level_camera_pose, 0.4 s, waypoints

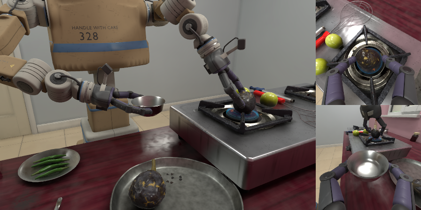R -35 211 580, 96 26 8, 8 0 -100, 79, tips 0 -50 146, 0 46 147. L 228 188 565, 56 79 -27, -43 0 -90, 62, tips 0 41 146, 0 -38 146. Camera 344, 0 34 94, 100 1 0
R491553395596526508508500400079t500500500i500500500 L557547391556579473457500410062t500500500i500500500

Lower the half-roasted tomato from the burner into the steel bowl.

R491553395596526508508500400064t500519498i500472496 L557548391556579474458500409072t500504500i500494500
